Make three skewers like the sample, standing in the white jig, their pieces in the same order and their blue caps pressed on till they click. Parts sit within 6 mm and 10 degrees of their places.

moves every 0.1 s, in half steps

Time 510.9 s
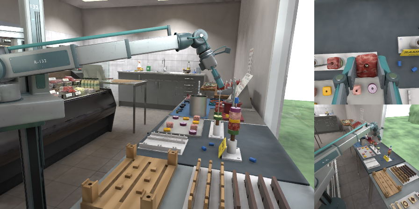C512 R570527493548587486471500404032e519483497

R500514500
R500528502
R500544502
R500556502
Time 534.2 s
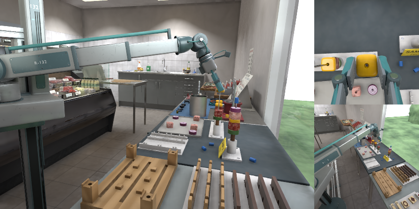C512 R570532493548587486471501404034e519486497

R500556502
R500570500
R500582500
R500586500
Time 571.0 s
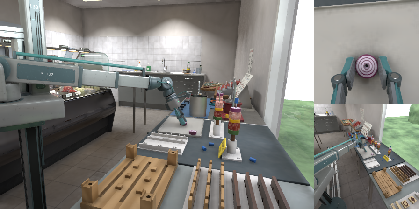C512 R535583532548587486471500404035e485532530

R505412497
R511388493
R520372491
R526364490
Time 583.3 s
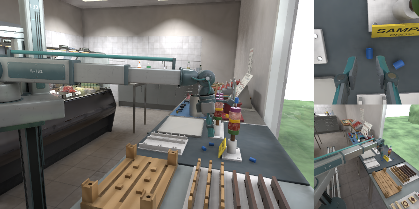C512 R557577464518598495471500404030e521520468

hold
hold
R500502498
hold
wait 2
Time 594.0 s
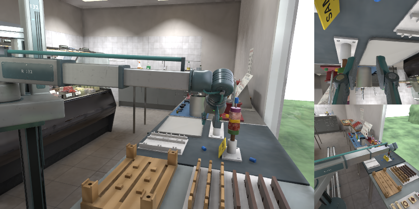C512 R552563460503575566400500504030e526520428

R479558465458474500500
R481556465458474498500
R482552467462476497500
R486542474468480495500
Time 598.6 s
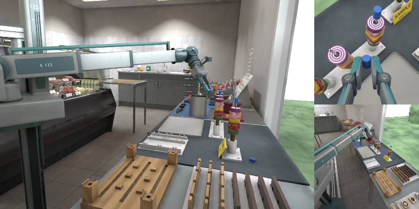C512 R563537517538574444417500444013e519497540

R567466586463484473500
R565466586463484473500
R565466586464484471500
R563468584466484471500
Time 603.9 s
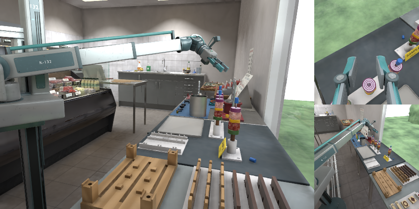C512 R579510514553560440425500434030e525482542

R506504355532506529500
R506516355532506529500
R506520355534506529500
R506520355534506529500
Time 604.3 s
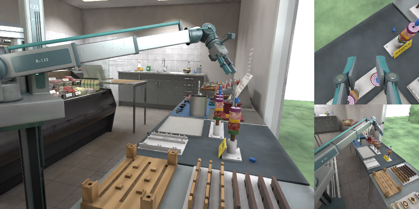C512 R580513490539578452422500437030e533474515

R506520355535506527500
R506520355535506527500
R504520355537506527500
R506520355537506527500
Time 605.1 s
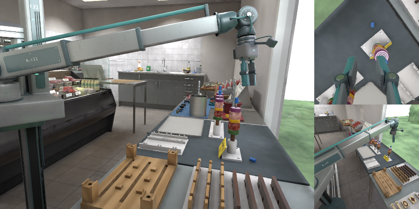C512 R582520445512598484418500442030e551470455

R504582383524504518500
R504600400520502515500
R505614410516502512500
R505624422513502510500
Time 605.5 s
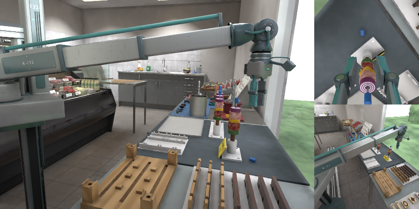C512 R582538426501600498418500443030e557482432

R505632436513502508500
R509636465513502510500
R511638493515502510500
R515632524517500510500
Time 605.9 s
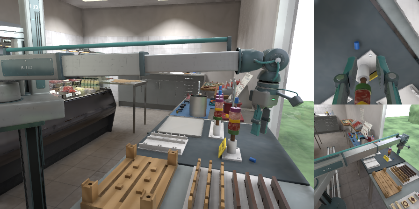C512 R584561420496600506417500444030e561502422

R516622545517500510500
R514596546515500508500
R511570538509500507500
R505540523505500505500
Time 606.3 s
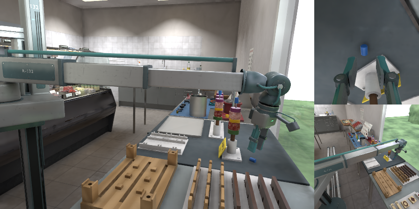C512 R586576427491599514417500444030e566519423

R503518510
hold
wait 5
R502500498
hold
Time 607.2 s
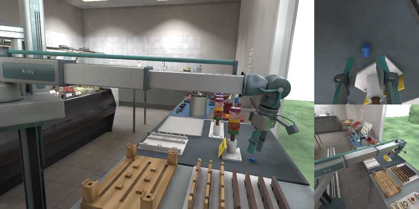C512 R586578428490598514417500444030e568521424

hold
R500500500
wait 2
R500520500
R500540500500498500500
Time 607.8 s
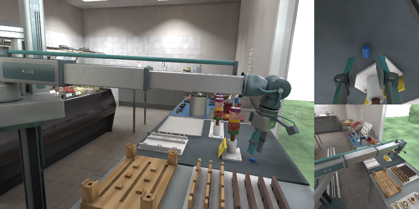C512 R586579428490598514417500444030e568521424

R500552500
R500550500500496500500
R500532502
R500516500
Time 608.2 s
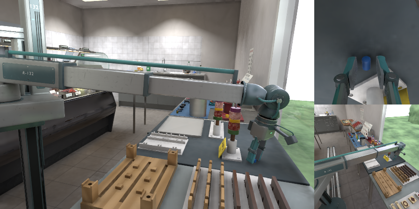C512 R587586428490598514418500443030e568529424

R500506500
R500502500500500500470
hold
hold
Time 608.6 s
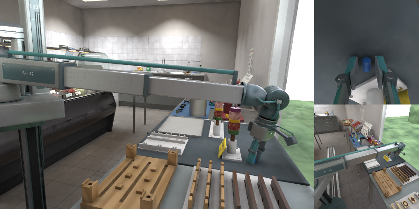C512 R587587428490598514418500443022e568529424

hold
hold
hold
hold
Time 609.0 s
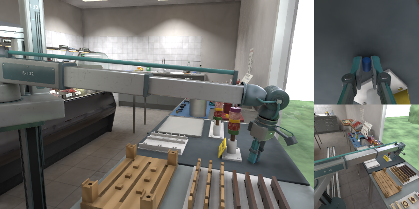C512 R587587428490598514418500443013e568529424

hold
R500476498
R499448496
R495414481495502495500
R489394466491502493500
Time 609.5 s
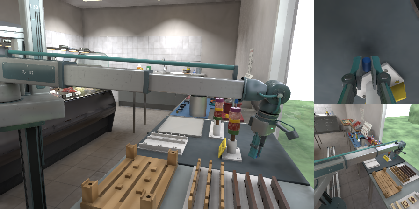C512 R586580427490599514418500443013e567523424

R485380451485502490500
R483374451484502488500
R484370473478502485500
R487370504474502482500
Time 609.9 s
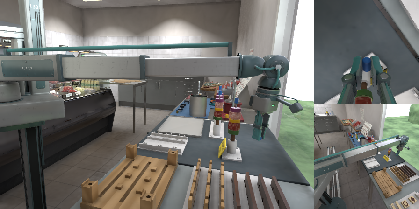C512 R584562420496600506417500444013e561504421

R490376541470502482500
R492384568470502482500
R494390584470500482500
R495392590471500480500
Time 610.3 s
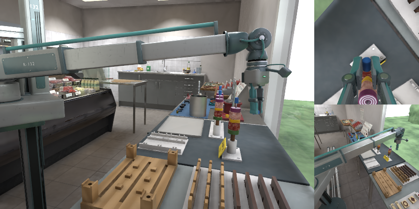C512 R583542427506599490417500445013e553487438

R495394592471500480500
R495392590469500479500
R493394590469500479500
R495392590469500479500
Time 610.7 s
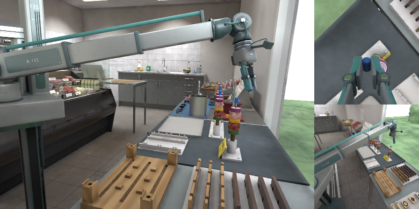C512 R582524441518595473417500445013e546473460

R495396594469500479500
R494402600467500479500
R493420608465500477500
R494440616463500475500
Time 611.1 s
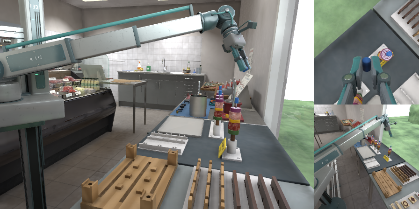C512 R581505460530584454417500445013e540464483

R493472620462500472500
R493500622460500472500
R493530622460500472500
R493550622459500474500
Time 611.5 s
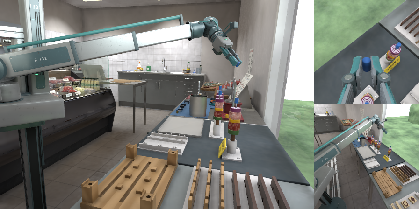C512 R580502477540569439417500445013e532471510

R491564620459500474500
R491570620461500474500
R491572618461500474500
R491572618463500475500
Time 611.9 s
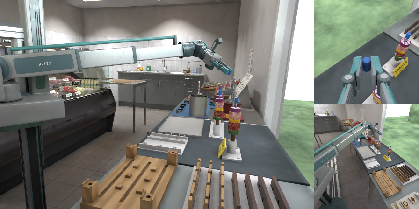C512 R578514499549543425416500445013e527492534

R494570614463500475500
R493568604467500477500
R495564576474500484500
R496556546485500490500
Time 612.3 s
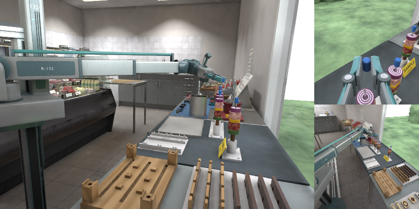C512 R577524515553523419416500445013e524514553

R497538520
hold
hold
hold
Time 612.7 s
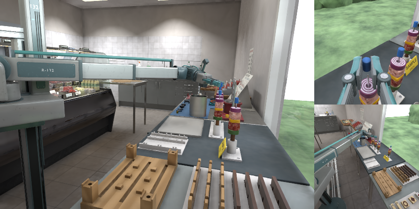C512 R577530519554517418416500445013e523520555

hold
R500508500
R500518500
R500526500
R502528498
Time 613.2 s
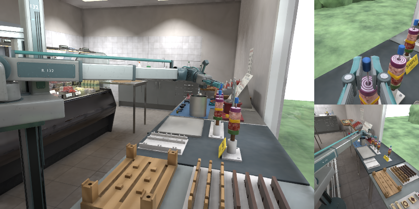C512 R577532519554518418416500445013e523522555

R500528498
R500530498
R500530500
R500526500
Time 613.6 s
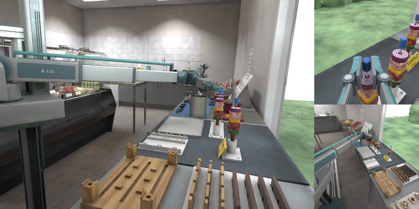C512 R577537519554518418416500445013e524526555

R500520500
R502518500
R504510501
R502500500
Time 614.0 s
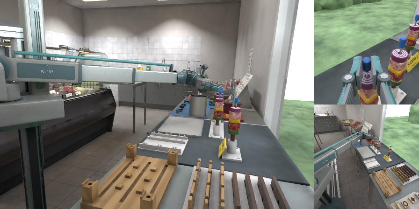C512 R576537519554516418416501445013e523527555

R502490500
R502484500
hold
R500488500
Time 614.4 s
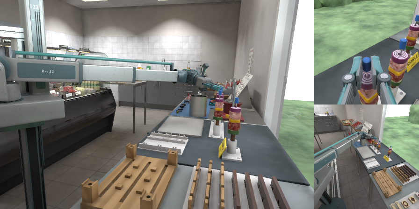C512 R577535519554518418416500445013e524524555

hold
hold
R500508500
R500514500500500500517
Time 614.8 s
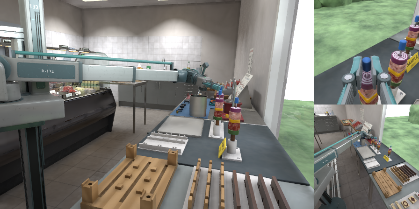C512 R577536519554518418416500445013e524524555

R500516500
hold
hold
hold
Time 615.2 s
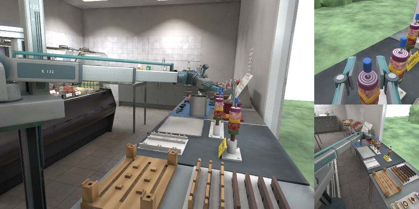C512 R577537519554518418416500445030e524526555

hold
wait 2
R488496516
R473492535500500500530
R450482553
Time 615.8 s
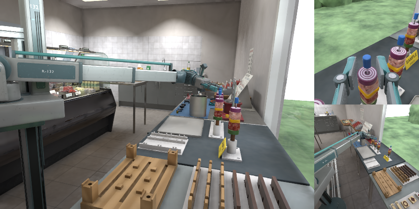C512 R574536522554518418416500445033e522525557

R432472563
R423464560
R422462552
R434468539
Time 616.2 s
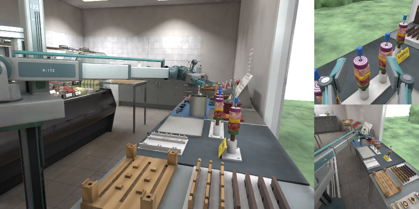C512 R562531532554518418416500445060e511521565

R452476525
R472486514
R487494506
hold
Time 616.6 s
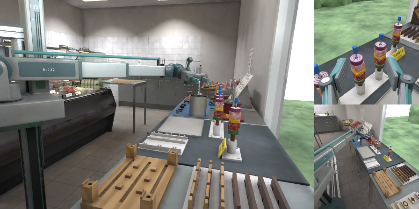C512 R557528534554518418416500445060e505518568

hold
hold
hold
hold
